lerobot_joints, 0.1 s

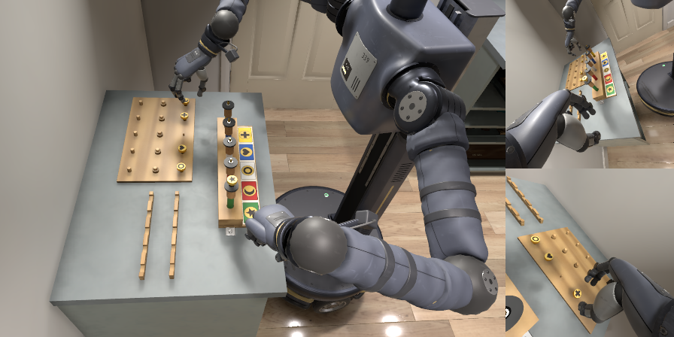R joints 84 56 -93 122 50 -65 64, 513 -171 104, 2 1 -100, 98 21 2, 39, tips 15 20 124, 24 73 125, 6 74 125, -10 40 66, -21 39 59. L joints 26 71 -1 102 110 -99 -54, 414 389 204, 0 0 -100, -21 98 0, 31, tips 15 -24 124, 24 -70 125, 6 -70 125, -10 -40 66, -21 -39 60. Torso joints 672. Base. Camera 571 695 829, -19 -61 -77, -98 21 8
{"right_j1.pos": 84.3, "right_j2.pos": 55.7, "right_j3.pos": -92.7, "right_j4.pos": 122.4, "right_j5.pos": 49.8, "right_j6.pos": -64.9, "right_j7.pos": 63.8, "right_grip.pos": 40, "right_thumb_x.pos": 14.6, "right_thumb_y.pos": 20.0, "right_thumb_z.pos": 124.0, "right_index_x.pos": 23.9, "right_index_y.pos": 73.4, "right_index_z.pos": 125.2, "right_middle_x.pos": 6.4, "right_middle_y.pos": 73.7, "right_middle_z.pos": 125.3, "right_ring_x.pos": -9.8, "right_ring_y.pos": 40.2, "right_ring_z.pos": 65.7, "right_little_x.pos": -21.2, "right_little_y.pos": 39.2, "right_little_z.pos": 59.4, "left_j1.pos": 25.7, "left_j2.pos": 71.2, "left_j3.pos": -0.8, "left_j4.pos": 101.8, "left_j5.pos": 110.4, "left_j6.pos": -98.8, "left_j7.pos": -53.9, "left_grip.pos": 32, "left_thumb_x.pos": 14.9, "left_thumb_y.pos": -23.9, "left_thumb_z.pos": 124.5, "left_index_x.pos": 24.1, "left_index_y.pos": -69.5, "left_index_z.pos": 125.4, "left_middle_x.pos": 6.1, "left_middle_y.pos": -69.7, "left_middle_z.pos": 125.1, "left_ring_x.pos": -9.7, "left_ring_y.pos": -40.3, "left_ring_z.pos": 65.8, "left_little_x.pos": -21.4, "left_little_y.pos": -38.6, "left_little_z.pos": 59.7, "t1.pos": 671.5, "forward.pos": 0.0, "left.pos": 0.0, "turn_left.pos": 0.0}

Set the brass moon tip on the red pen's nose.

{"right_j1.pos": 82.1, "right_j2.pos": 61.3, "right_j3.pos": -95.1, "right_j4.pos": 119.3, "right_j5.pos": 48.8, "right_j6.pos": -57.8, "right_j7.pos": 58.6, "right_grip.pos": 40, "right_thumb_x.pos": 14.8, "right_thumb_y.pos": 20.0, "right_thumb_z.pos": 124.0, "right_index_x.pos": 23.7, "right_index_y.pos": 73.1, "right_index_z.pos": 124.9, "right_middle_x.pos": 6.3, "right_middle_y.pos": 73.7, "right_middle_z.pos": 125.2, "right_ring_x.pos": -9.9, "right_ring_y.pos": 40.2, "right_ring_z.pos": 65.8, "right_little_x.pos": -20.7, "right_little_y.pos": 39.3, "right_little_z.pos": 58.8, "left_j1.pos": 25.1, "left_j2.pos": 71.2, "left_j3.pos": -0.6, "left_j4.pos": 101.9, "left_j5.pos": 110.2, "left_j6.pos": -98.5, "left_j7.pos": -54.2, "left_grip.pos": 32, "left_thumb_x.pos": 15.5, "left_thumb_y.pos": -23.8, "left_thumb_z.pos": 124.0, "left_index_x.pos": 24.1, "left_index_y.pos": -69.3, "left_index_z.pos": 125.4, "left_middle_x.pos": 6.1, "left_middle_y.pos": -69.7, "left_middle_z.pos": 125.0, "left_ring_x.pos": -9.8, "left_ring_y.pos": -40.0, "left_ring_z.pos": 65.2, "left_little_x.pos": -20.7, "left_little_y.pos": -39.4, "left_little_z.pos": 58.8, "t1.pos": 673.9, "forward.pos": -0.1, "left.pos": 0.0, "turn_left.pos": 0.0}
